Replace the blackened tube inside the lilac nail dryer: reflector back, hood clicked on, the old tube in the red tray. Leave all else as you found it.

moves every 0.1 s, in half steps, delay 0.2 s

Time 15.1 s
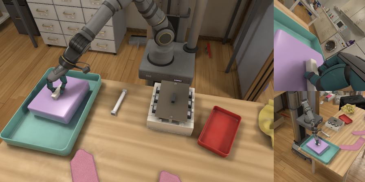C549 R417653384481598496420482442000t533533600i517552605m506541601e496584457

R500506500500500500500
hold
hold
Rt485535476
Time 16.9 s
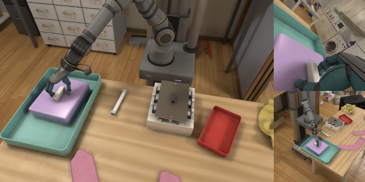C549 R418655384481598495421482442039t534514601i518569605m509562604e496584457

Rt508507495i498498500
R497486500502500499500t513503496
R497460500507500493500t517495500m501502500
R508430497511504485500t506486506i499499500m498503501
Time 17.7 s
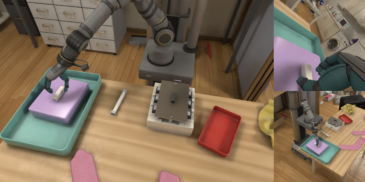C549 R418648385486599500419489442039t537514601i518567606m507565605e495584458

R640472480503530491500t498499500e584462495
R646488481499530496500e588466497
R648496482499532498500
R648500482499532498500
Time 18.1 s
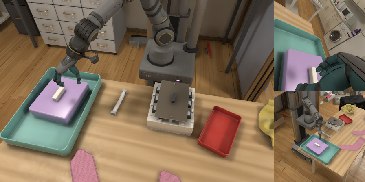C549 R436637382496600505412499452045t531510604i517567606m504567605e505579457

R647500480499532498500
R647500480498532497500
R647500480497532500500
R647500483497532500500
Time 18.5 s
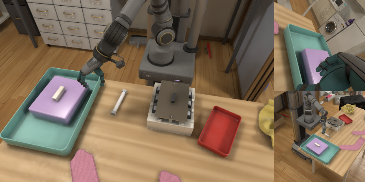C549 R459637379497600505405499468045t531509603i517567606m504567605e518575457

R648500482497530500500
R646498481499530498500
R647500480499530498500
R647500480499532498500e470512457
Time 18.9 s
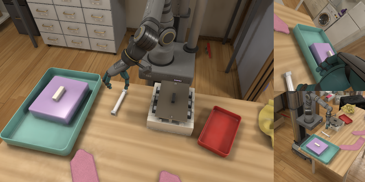C549 R483637377498600503401499484045t531509603i517567606m503567605e525574457

R647500480497532500500e466518444
R644500480497532500500
R643500481497530500500
R629500483499526498500
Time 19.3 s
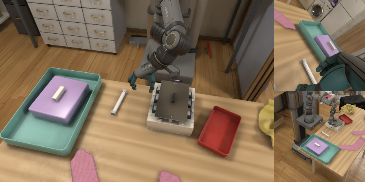C549 R506637374499600502400499501045t531509603i517567606m503567605e523575451

R608500488499522498500
R576502491499516498500
R543502495
R518500497
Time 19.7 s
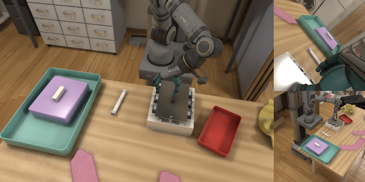C549 R527637371499600501401499516045t531509603i517567606m503567605e521580439

hold
hold
hold
R499520498t487501501i501497500m500498500
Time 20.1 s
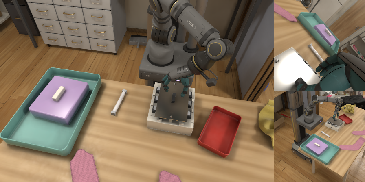C549 R533637371500600500402499520045t531509603i517567606m503567605e522581436

R500540500t482508501i501495500m500495500
R500558500500502500500t485511501i500495500e489512484
R500558500t492505500i500494500m500495500
R499544498t498504500m500496500
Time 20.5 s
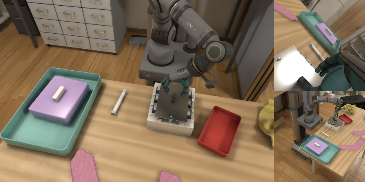C549 R533640370500600500402500520038t517513605i518564606m504564605e522582435

Rt500505499i500495499m500498500
Rt501519495i499487496m500494498
R498502501t500502500i500498500m500499500
Rt499497501i500504501
